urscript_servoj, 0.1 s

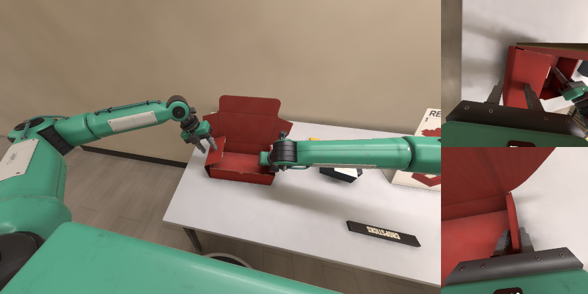R joints 94 34 -112 118 -127 68 -89, 569 -103 21, 48 5 -87, 7 -100 -1, 24. L joints 79 53 -80 114 95 -69 62, 536 153 96, 5 -45 -89, 5 -89 45, 46. Torso joints 509. Base. Camera 131 18 542, 68 15 -72, 21 -98 0
servoj([1.6375, 0.5976, -1.9481, 2.0576, -2.2231, 1.1901, -1.5535]) # right
rq_move(199) # right
servoj([1.3793, 0.9198, -1.4049, 1.9862, 1.6581, -1.2028, 1.0873]) # left
rq_move(149) # left
set_torso([0.509])
set_base([0.000, 0.000, 0.0000])

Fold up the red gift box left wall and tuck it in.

servoj([1.6188, 0.5929, -1.9617, 2.0599, -2.2828, 1.1925, -1.5183]) # right
servoj([1.3716, 0.8953, -1.4432, 2.0109, 1.5613, -1.1137, 1.1590]) # left
set_torso([0.508])
set_base([0.000, 0.000, 0.0003])
